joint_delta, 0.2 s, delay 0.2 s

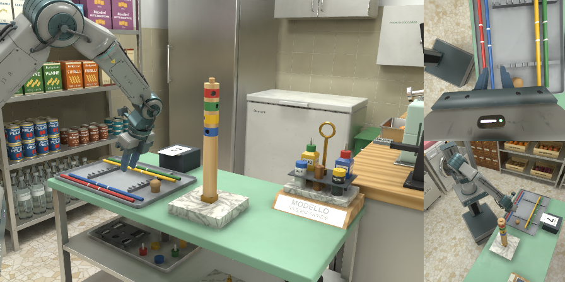R joints 14 39 36 104 3 48 74, 513 193 102, -18 37 -91, 87 50 3, 26. Torso joints 511. Base. Camera 261 -908 482, 42 87 -26, 90 -43 2

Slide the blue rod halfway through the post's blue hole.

R575589581507592513418500
